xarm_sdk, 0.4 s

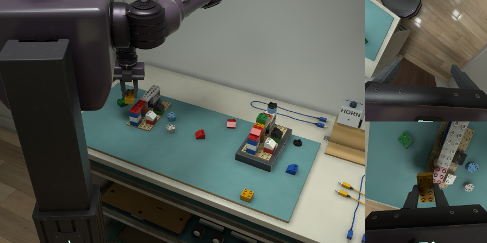R 379 -147 133, 0 1 -100, -6 -100 -1, 30. L 432 353 455, 0 0 -100, 0 100 0, 110. Base. Camera -922 -262 991, 80 -5 -60, -5 -100 1
right.set_servo_cartesian([378.9, -146.6, 132.8, -179.7, 0.2, -3.4])
right.set_gripper_position(235)
left.set_servo_cartesian([432.4, 353.0, 455.4, -179.9, -0.1, 180.0])
left.set_gripper_position(850)
base.move(0.0, 0.0, 0.0)

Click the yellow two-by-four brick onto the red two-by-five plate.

right.set_servo_cartesian([402.8, -180.7, 137.3, -180.1, 0.2, -23.8])
right.set_gripper_position(0)
left.set_servo_cartesian([432.4, 352.8, 455.4, -179.9, -0.1, 180.0])
base.move(-0.1, 0.0, 0.0)
